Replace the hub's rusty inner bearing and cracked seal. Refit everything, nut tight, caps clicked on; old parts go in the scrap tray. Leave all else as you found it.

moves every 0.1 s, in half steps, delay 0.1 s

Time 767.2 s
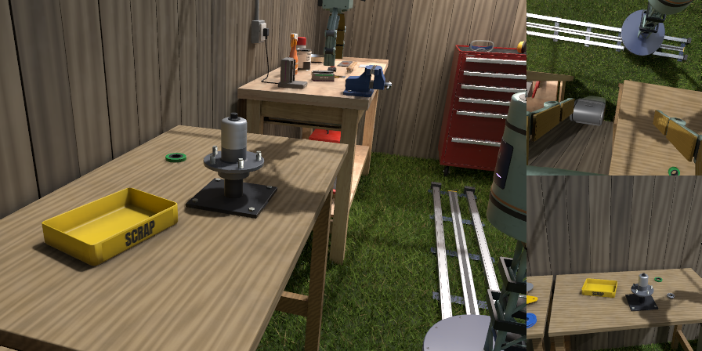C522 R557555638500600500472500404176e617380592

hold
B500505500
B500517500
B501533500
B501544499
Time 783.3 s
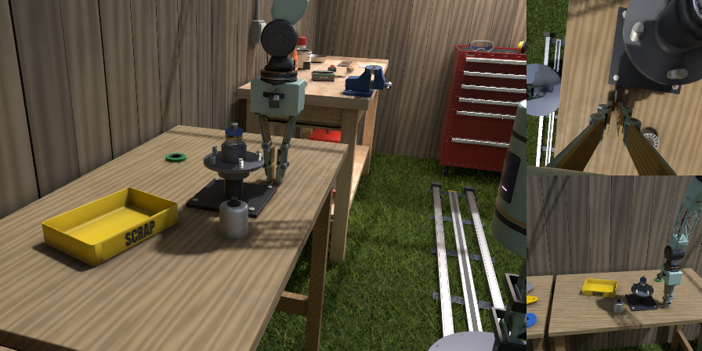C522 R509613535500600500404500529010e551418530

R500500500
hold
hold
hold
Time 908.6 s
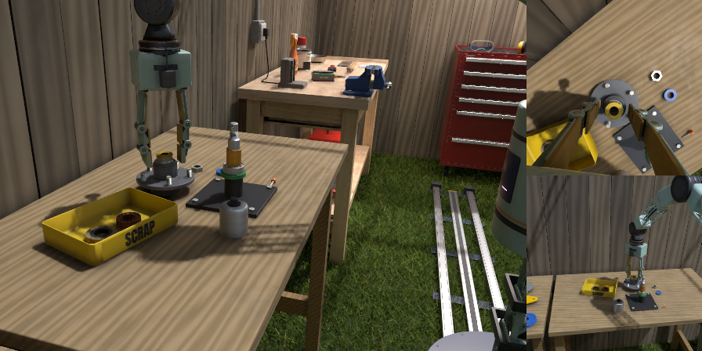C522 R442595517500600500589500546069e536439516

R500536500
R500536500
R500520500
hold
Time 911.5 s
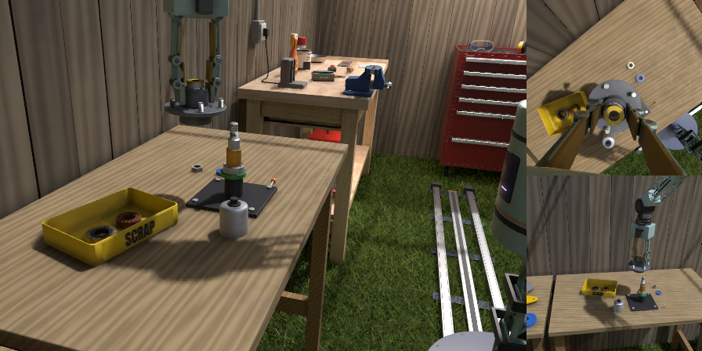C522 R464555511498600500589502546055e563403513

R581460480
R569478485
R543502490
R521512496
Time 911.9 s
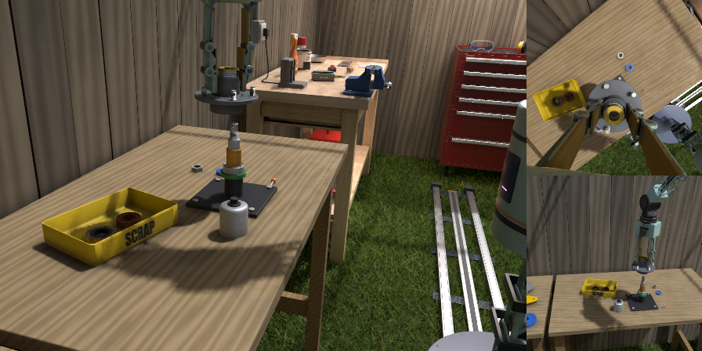C522 R481549507498600500589502546055e576391511

R505510499
hold
hold
hold
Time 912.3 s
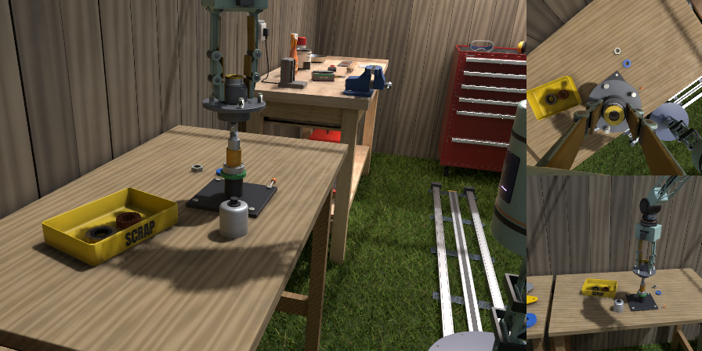C522 R483552506500600500589500546055e574392510

R503504499
R503522499
R503546499
R500560500
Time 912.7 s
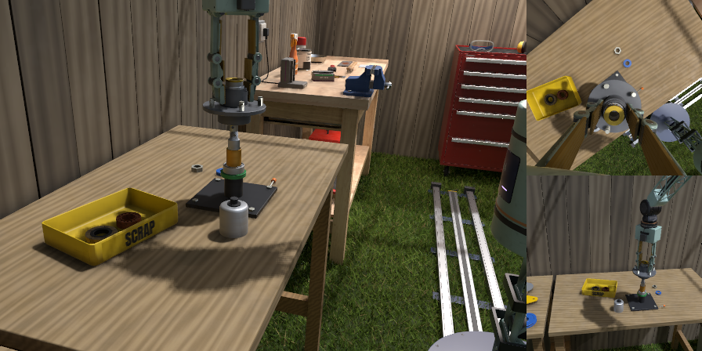C522 R484554506500600500589500546055e573393510

R500570500
R502566501
R504546500
R503524499
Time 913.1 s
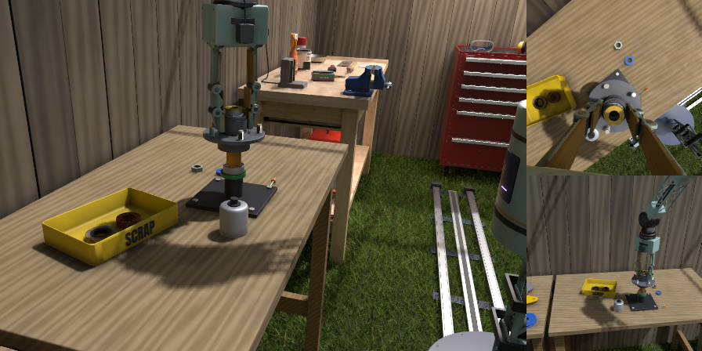C522 R483572506500600500589500546055e565401510

R500504500
hold
hold
hold
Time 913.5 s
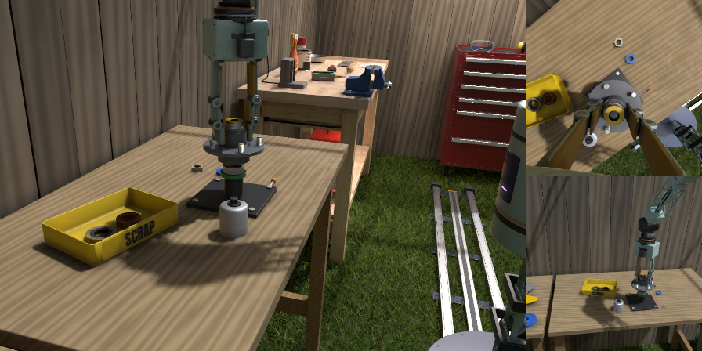C522 R483577506500600500589500546055e562404510

hold
R503490499
R501492498
R501496498
R500498500
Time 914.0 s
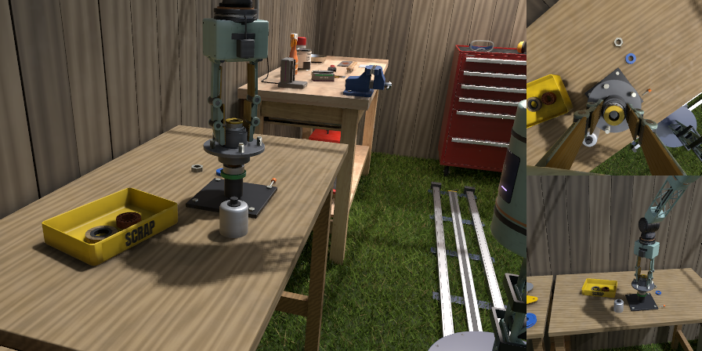C522 R484577506500600500589500546055e562404510

hold
R502490501
hold
hold
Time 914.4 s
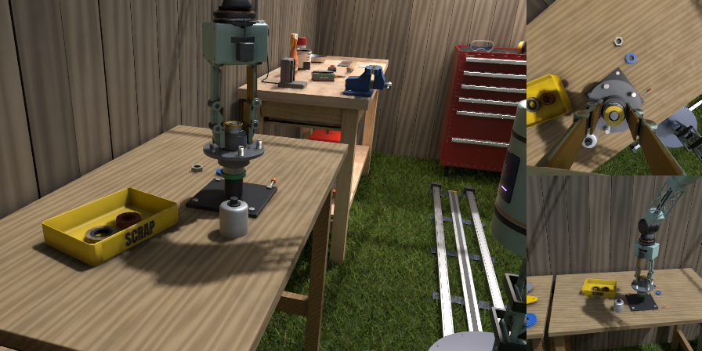C522 R483579506500600500589500546055e561405510

R500506500
R500524500
R500530500
R503516499
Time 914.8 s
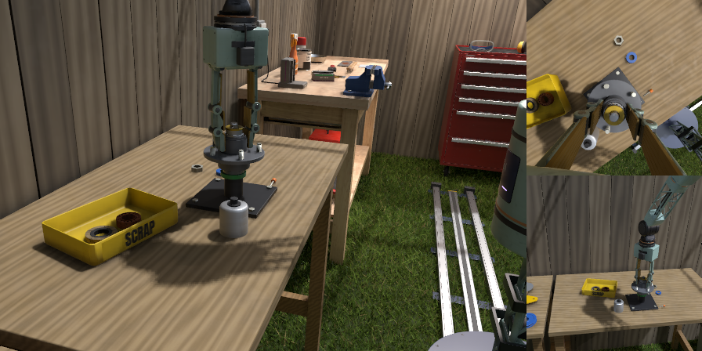C522 R483583506500600500589500546055e559407510

R502500501
hold
hold
R500502500500500500513
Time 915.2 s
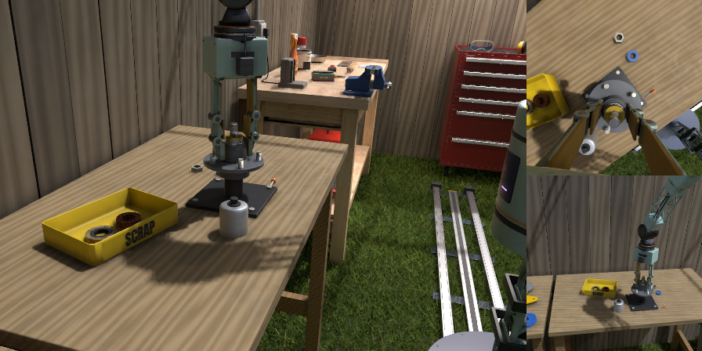C522 R483586506500600500589500546055e557409510

hold
hold
hold
R503502499
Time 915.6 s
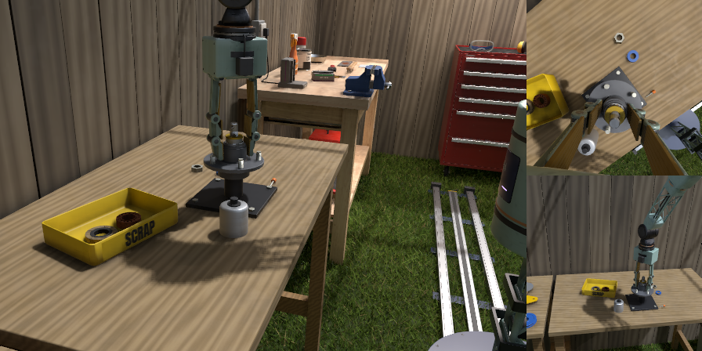C522 R483586506500600500589500546062e557409510

hold
hold
hold
R500486500
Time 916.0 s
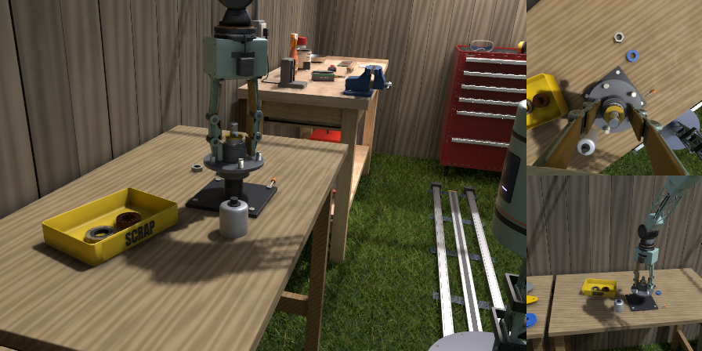C522 R484586506500600500589500546069e557409510

R500470500
R500442500
R500424500
R500412500
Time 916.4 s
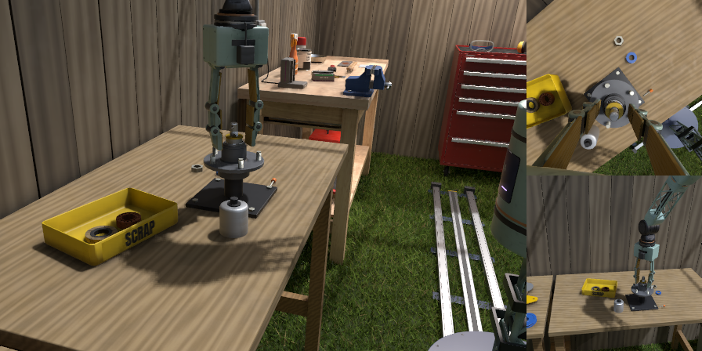C522 R483578506499600500589501546069e560406510

R499416502501498498477
R493442512501490498500
R485472526499482497500
R472516548499480497500
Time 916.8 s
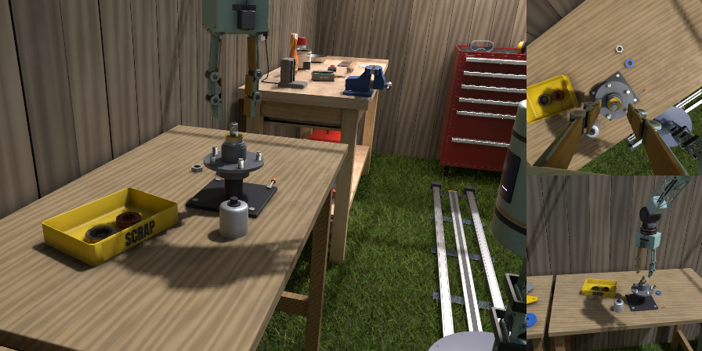C522 R483563508499600500586501550060e569397510

R460548564498480499500
R455566573500478500500
R455568576502478501500
R455570576501478503500
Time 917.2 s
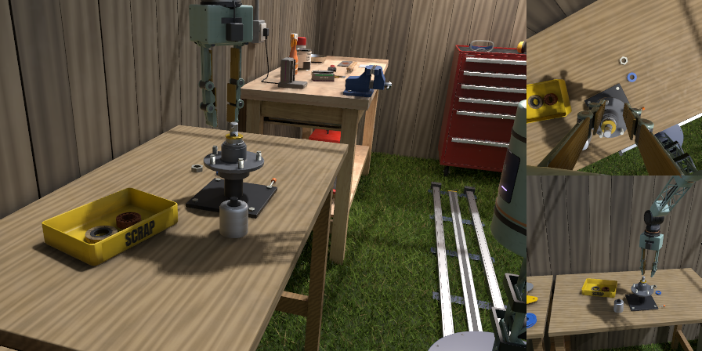C522 R475572521501600499577500563046e561405518

R453572577501478503500
R454570578501478503500
R454570575502478504500
R455570576502478504500
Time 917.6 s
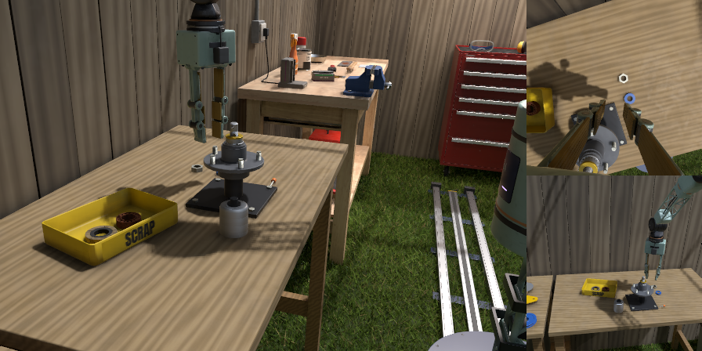C522 R465587537502600499566500575046e550419528

R456568571502478504500
R466554559501478505500
R478534538503480506500
R489516519503488506500
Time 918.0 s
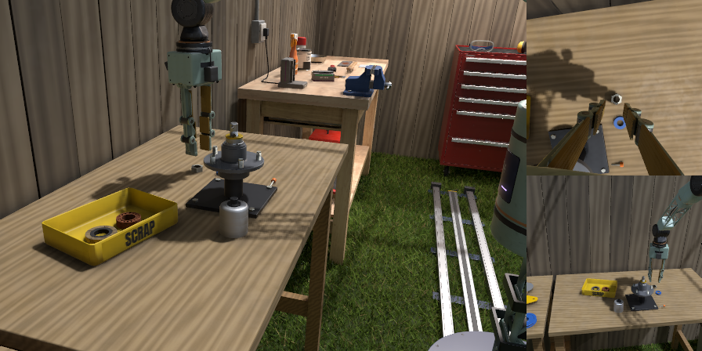C522 R457599550502600498553500585046e541433537

R496506507502496504500
hold
hold
R498524499
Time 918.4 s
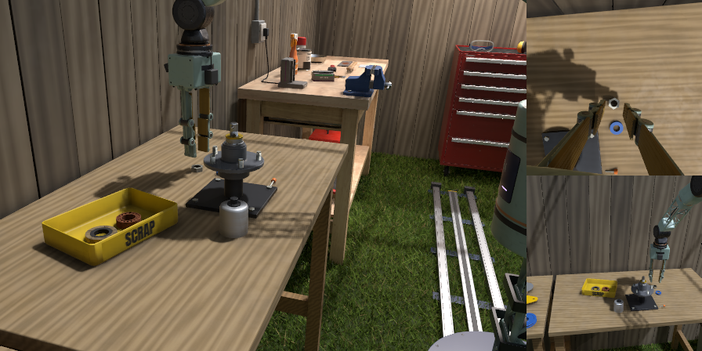C522 R456601552500600499550500587046e540435538

R498548499
R498560499
R500550500
R500528500
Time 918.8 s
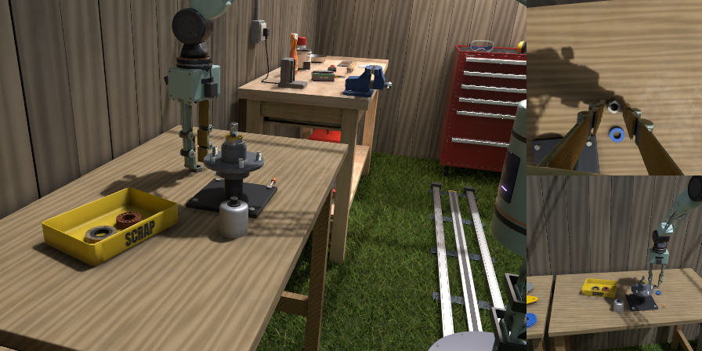C522 R456610552501600500550500587046e537440539

hold
hold
hold
R500502500500498500460
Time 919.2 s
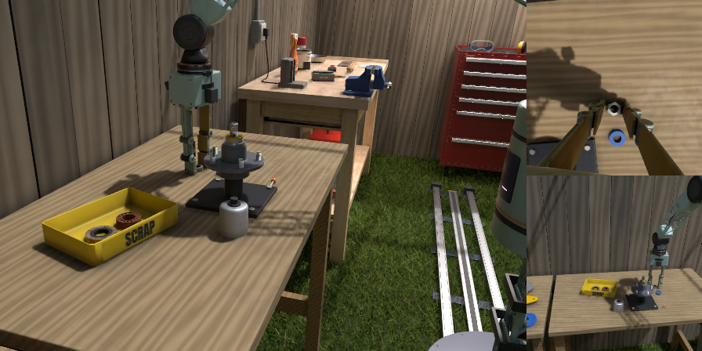C522 R456612552500600500550500587046e536442539

R500500500500498500460
R500500500500500500460
R500500500500500500460
R500500500500500500470
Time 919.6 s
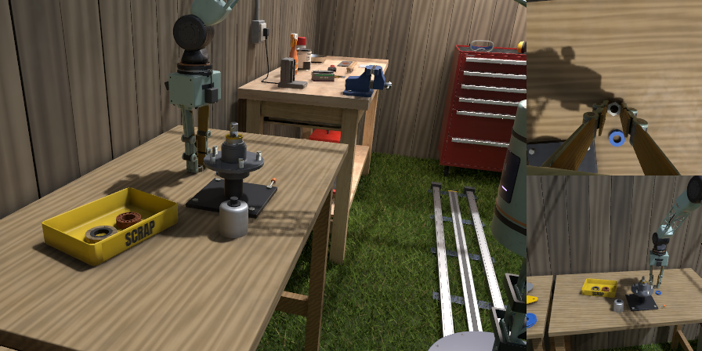C522 R456612552500600500549500587030e536442539

hold
R500498500
R500486500
R501470498
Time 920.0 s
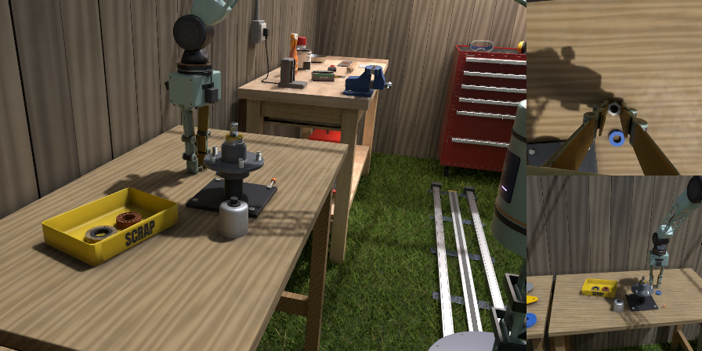C522 R456612552500600500549500587029e536442539

R506440490
R512416479
R523406465
R531416451
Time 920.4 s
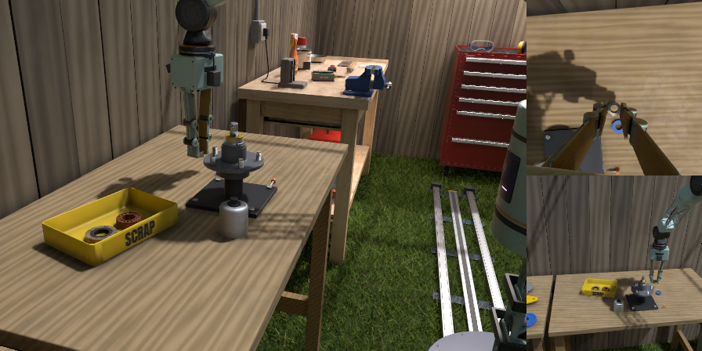C522 R457601550499600500549501587029e541433537

R539426437
R542428429
R543432428
R544434429
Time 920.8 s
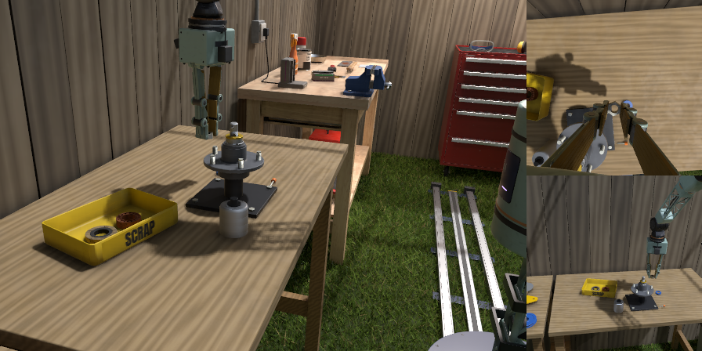C522 R465584538498600501550501587029e551417528

R544434429
R545432427
R544434429
R543438428
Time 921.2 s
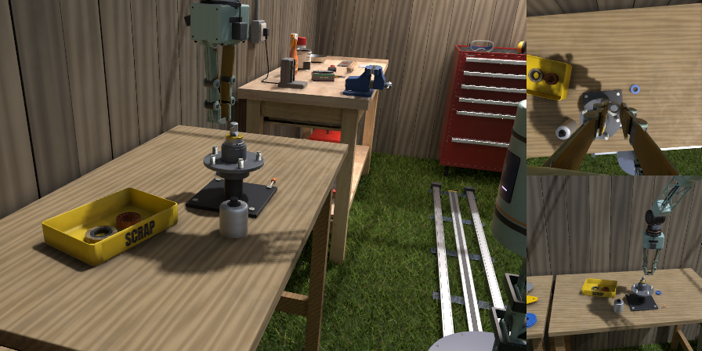C522 R475568520498600501549500587029e561405519

R540454433
R533476443
R523504465
R510522483
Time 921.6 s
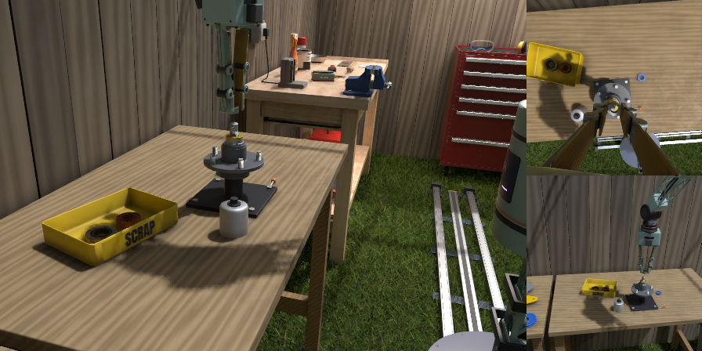C522 R482560508499600501549500587029e570396511

R503520495
R501508498
hold
hold
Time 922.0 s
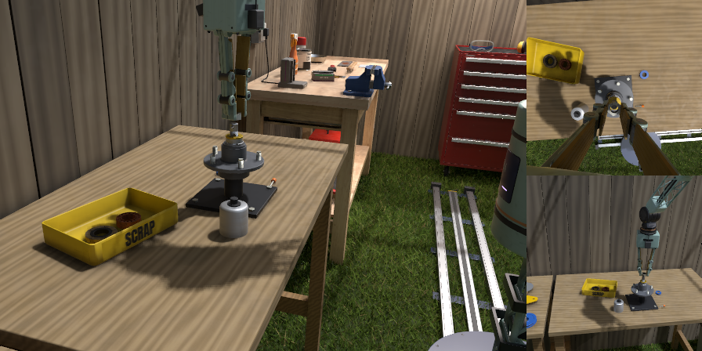C522 R484563506500600500549500587029e569397510

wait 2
R500510500
R500520500
R498528499
R500526500
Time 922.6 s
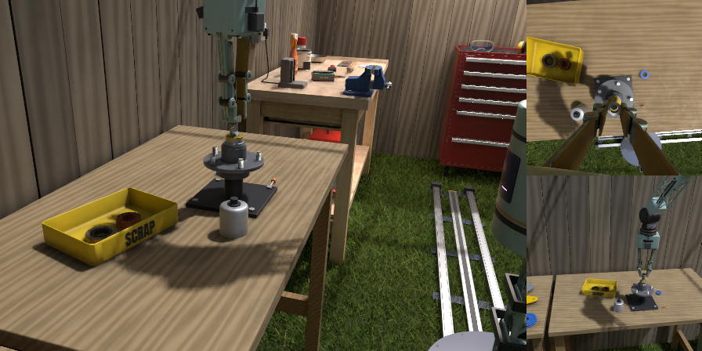C522 R484565506500600500549500587029e568398510

R500522500
R500518500
R500512500
hold
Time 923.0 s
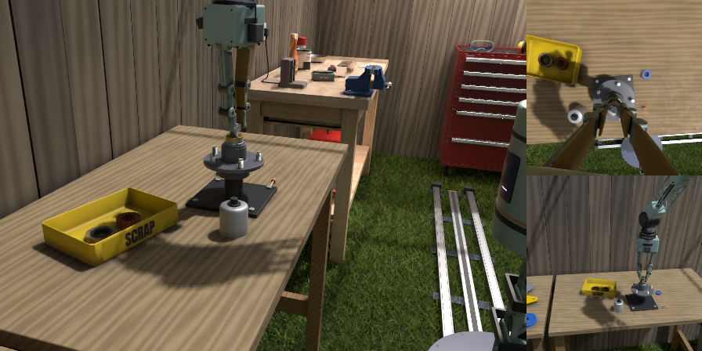C522 R483570506500600500549500587029e565401510

hold
R500502500500534500500
R500502500500570500500
R500502500500584500500
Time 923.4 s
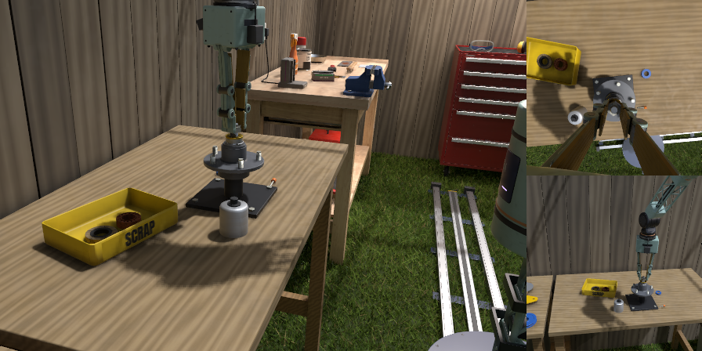C522 R483571506500600500557500582029e565401510

R500502500500584500500
R500502500500584500500
R500502500500582500500
R500502500500582500500
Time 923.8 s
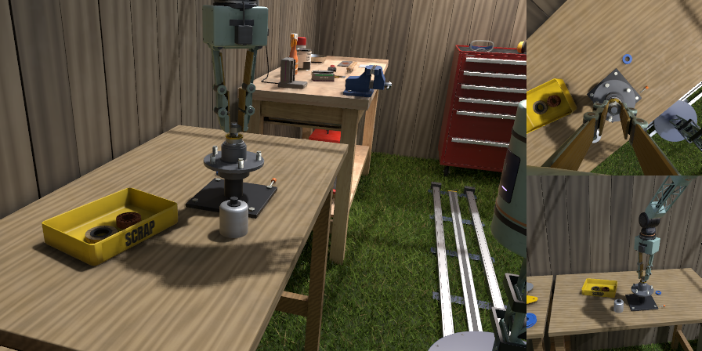C522 R483571506500600500594500533029e565401510

R500502500500584500500
R500502500500584500500
R500502500500582500500
R500502500500582500500
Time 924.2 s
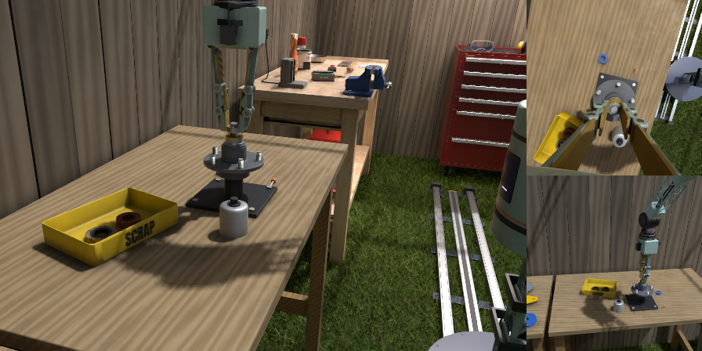C522 R483571506500600500596500472029e565401510

R500502500500584500500
R500502500500584500500
R500502500500582500500
R500502500500582500500
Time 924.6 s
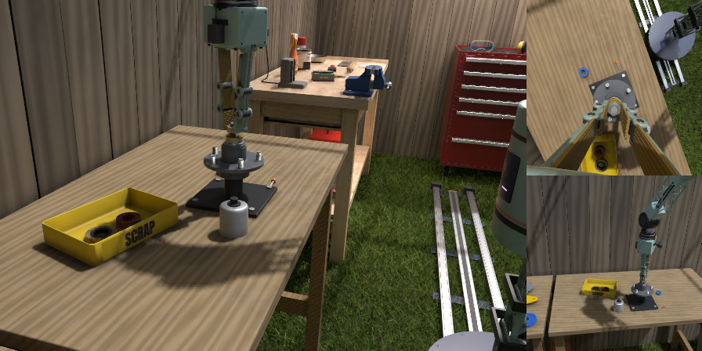C522 R483571506500600500568500427029e565401510

R500502500500584500500
R500502500500584500500
R500502500500584500500
R500502500500582500500
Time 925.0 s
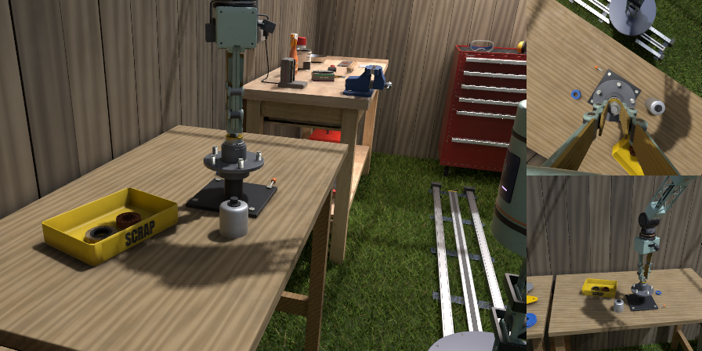C522 R483571506500600500513500401029e565401510

R500502500500584500500
R500502500500584500500
R500502500500584500500
R500502500500582500500
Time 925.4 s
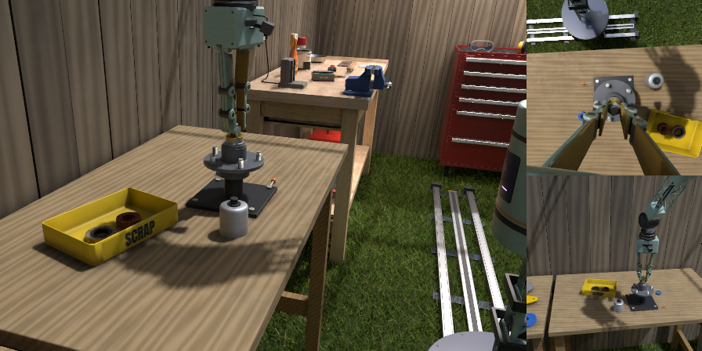C522 R483571506500600500446500416029e565401510

R500502500500582500500
R500502500500582500500
R500502500500584500500
R502502501500584500500
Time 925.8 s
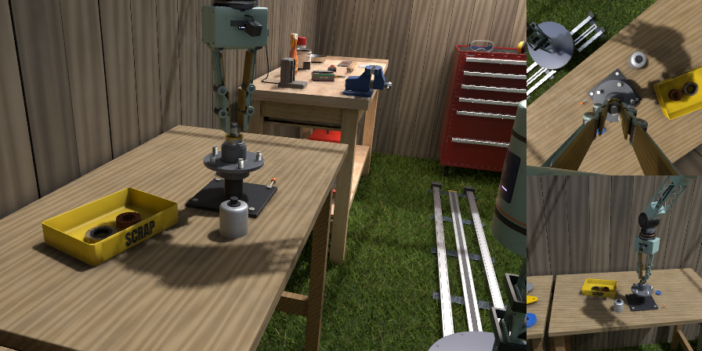C522 R483571506500600500411500455029e565401510

R502502501500584500500
R500502500500582500500
R500502500500582500500
R500502500500584500500
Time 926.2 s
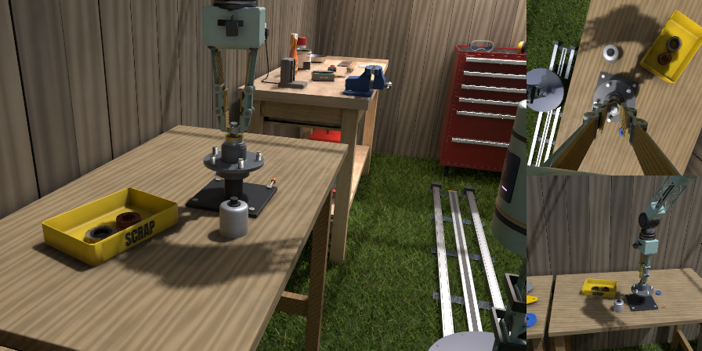C522 R483571506500600500403500523029e565401510

R502502501500584500500
R502502501500584500500
R502502501500572500500
R500502500500542500500
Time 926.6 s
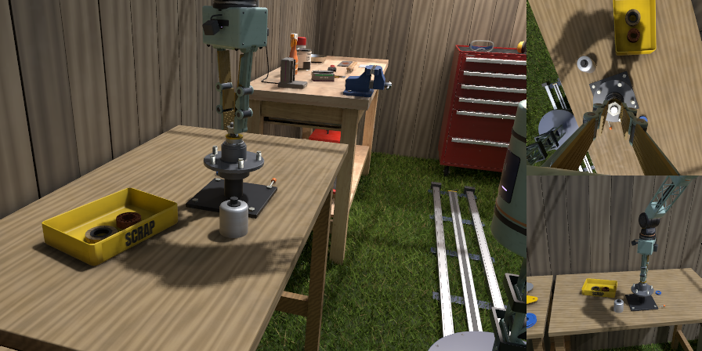C522 R483571506500600500434500576029e565401510

hold
hold
R502502501500500500512
hold
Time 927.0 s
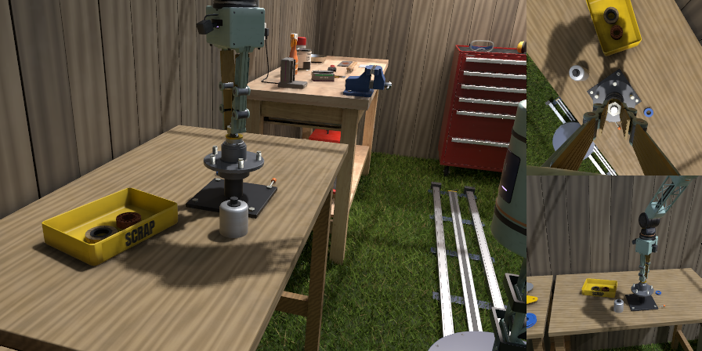C522 R483571506500600500450500586029e565401510

hold
hold
R498498499500498500500
R498498499500474500500
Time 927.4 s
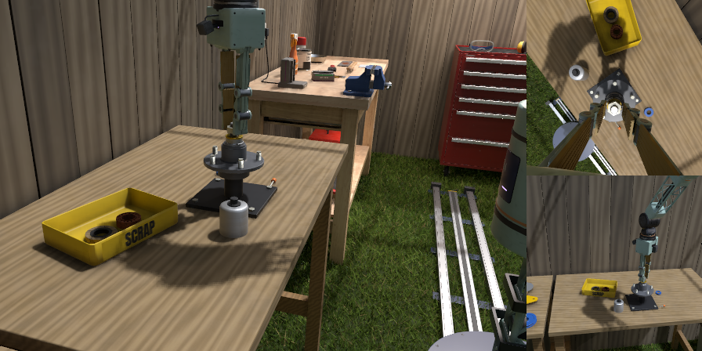C522 R484571506500600500450500587041e565401510

R500500500500442500500
R500500500500422500500
R500500500500416500500
R500500500500416500500
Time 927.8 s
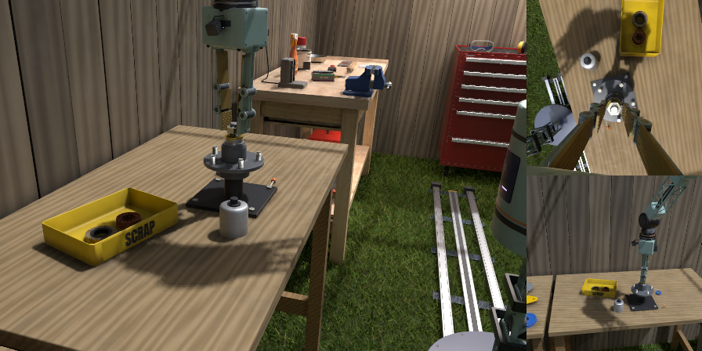C522 R483571506500600500418500558041e565401510

R500500500500416500500
R500500500500416500500
R500500500500418500500
R500500500500418500500
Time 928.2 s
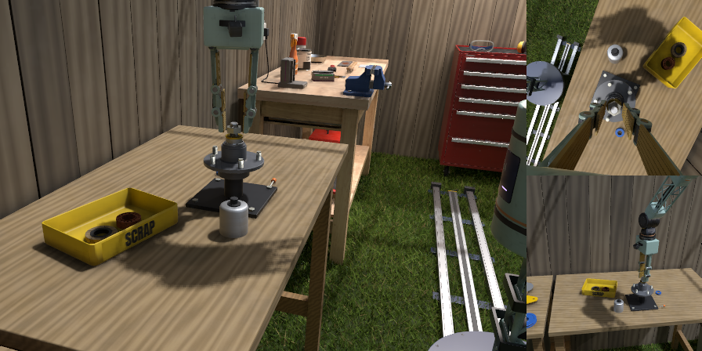C522 R484571506500600500400500507041e565401510

R500500500500416500500
R500500500500416500500
R500500500500418500500
R500500500500418500500
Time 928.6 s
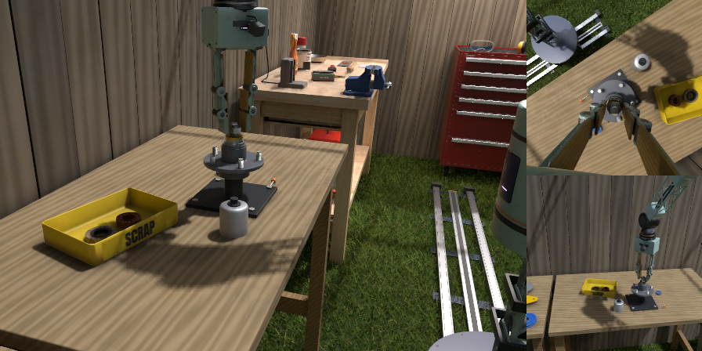C522 R484571506500600500419500441041e565401510

R500500500500416500500
R500500500500416500500
R500500500500418500500
R500500500500418500500
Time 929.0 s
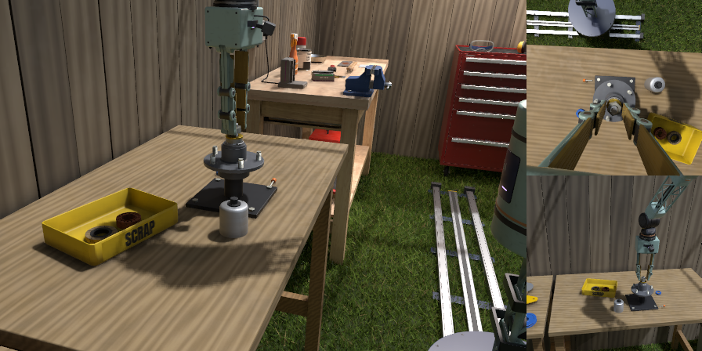C522 R483571506500600500461500408041e565401510

R500500500500416500500
R500500500500416500500
R500500500500418500500
R500500500500418500500
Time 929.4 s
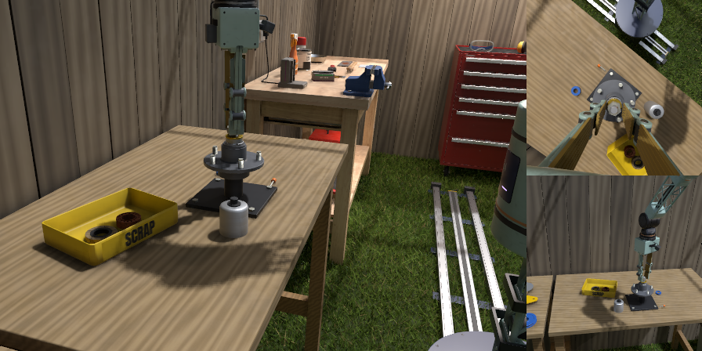C522 R484571506500600500530500404041e565401510

R500500500500416500500
R500500500500416500500
R500500500500418500500
R500500500500418500500
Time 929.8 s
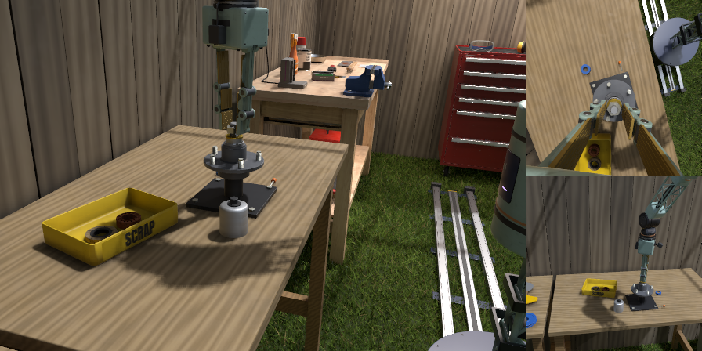C522 R484571506500600500575500434041e565401510

R500500500500418500500
R500500500500416500500
R500502500500416500500
R500502500500416500500
